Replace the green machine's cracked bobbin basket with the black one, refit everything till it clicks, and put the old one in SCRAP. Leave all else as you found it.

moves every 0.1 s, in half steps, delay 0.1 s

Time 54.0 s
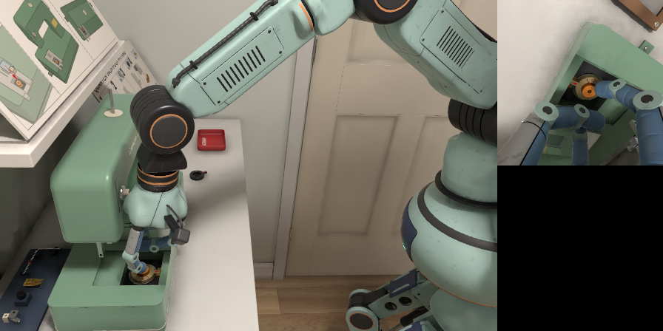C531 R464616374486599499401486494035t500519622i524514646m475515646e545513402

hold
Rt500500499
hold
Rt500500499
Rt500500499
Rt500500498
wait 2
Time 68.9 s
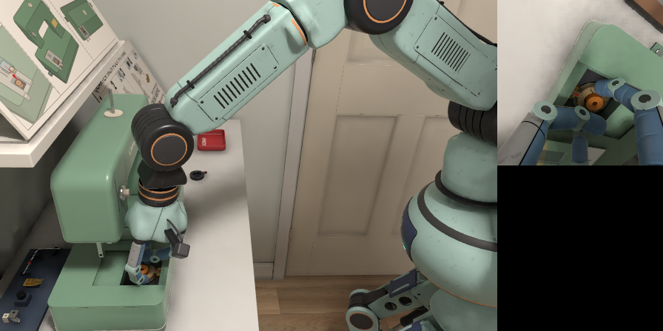C531 R464622374486599500401486495031t500520617i524512648m480511647e543516401

R500496498
R500496498t500499504
Rt500499504m502501499
R500498500m503501499
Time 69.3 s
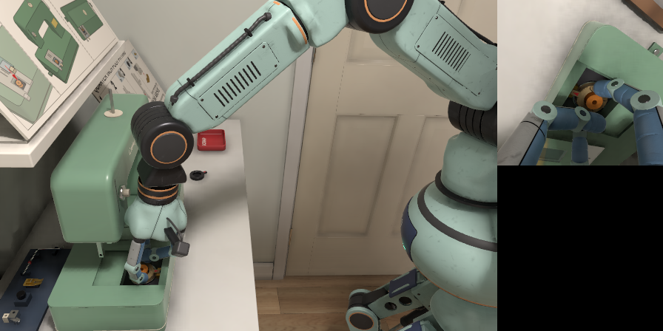C531 R464622374486599499401486495030t500519621i523512647m479511647e543516401

Rt500500499m504501498
Rm505501498
Rm505500498
Rm505500499
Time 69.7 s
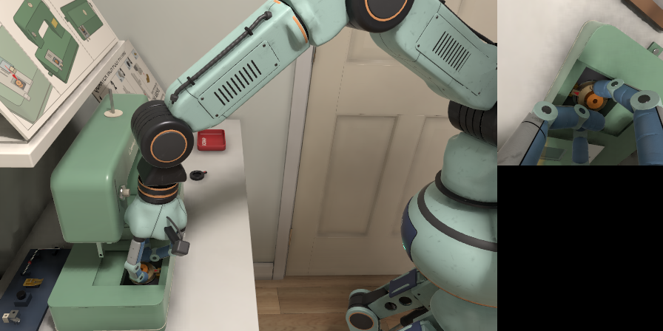C531 R464621374486599499401486495030t500519621i523512647m480512646e543516401

Rt500500498m504499500
R500502498
Rm503499501
R500504500t500501498
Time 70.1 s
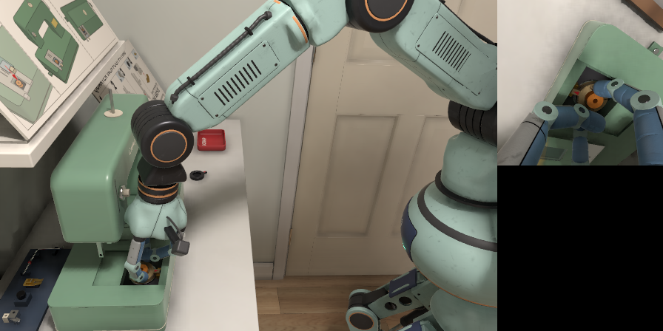C531 R464621374486599500401486495030t500519619i523512647m480511647e543516401

R500506500t500501499m504499499
R500506500t500501500m503500498
R500504498t500500502m501501499
R500506500t500500502m500503499
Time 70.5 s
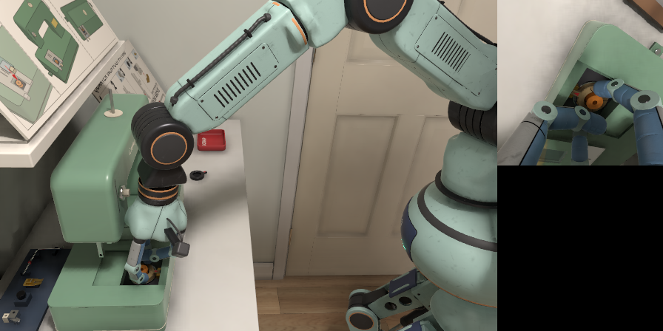C531 R464622374486599499401486495030t500520618i523512647m480511647e543516401

Rt500499503
R500504500500498498500t500499504m501503499
Rt500499502m503501498
Rt500500499m504499498
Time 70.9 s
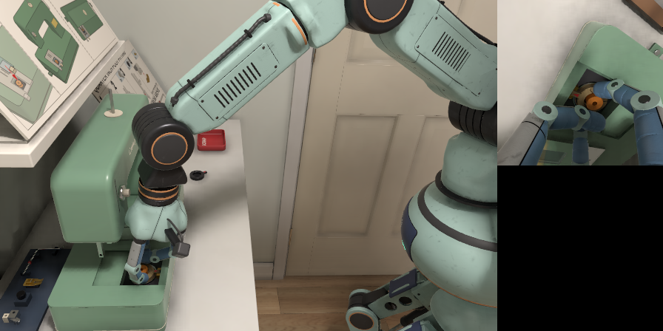C531 R464622374486599499401486494031t500519622i522513647m478513647e542516401

Rm506497498
Ri497499500m502497501
Ri495498500
Rt500500502m503497501
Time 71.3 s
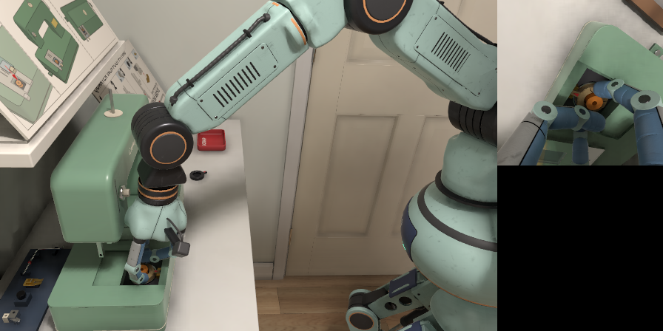C531 R464622374486599499401486494030t500519621i522512647m479512647e542516401

Rt500500501i495498499m505497499
Rt500500498i495498499m507498497
Rt500500498m506501498
hold
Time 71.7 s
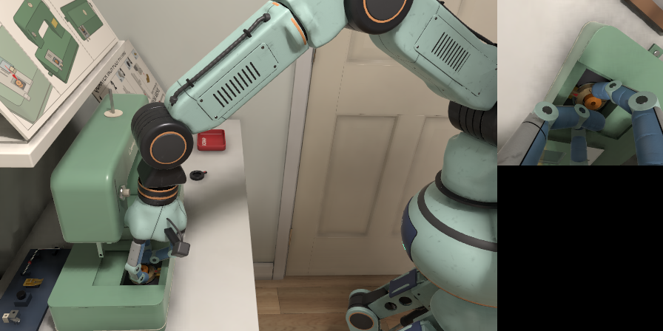C531 R464622374486599499401486494028t500519620i520512647m478510648e542516401

hold
hold
hold
hold
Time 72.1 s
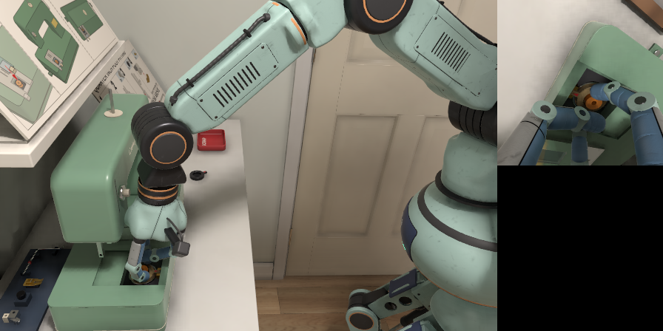C531 R464622374486599499401486494027t500519620i518511647m479511648e542516401

Rt500500503i503502499m496502499
Rt500501500m497502499
Rm497502499
Rt500500499i505502501m496502501
